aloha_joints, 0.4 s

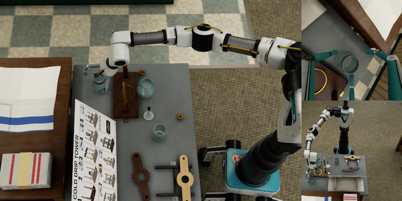R joints 77 23 -65 38 -123 65 -97, 863 -239 83, 43 -6 -90, 31 -93 21, 102, tips 0 -58 200, 49 29 200, -49 29 200. Torso joints 305. Camera 561 590 1614, 2 -44 -90, -99 -10 3
[1.352, 0.405, -1.135, 0.669, -2.152, 1.131, -1.686, 0.58, 0.000, -0.058, 0.200, 0.049, 0.029, 0.200, -0.049, 0.029, 0.200, 0.305]

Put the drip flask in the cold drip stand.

[1.375, 0.406, -1.147, 0.695, -2.170, 1.192, -1.581, 0.45, 0.000, -0.047, 0.200, 0.039, 0.023, 0.200, -0.039, 0.022, 0.200, 0.305]
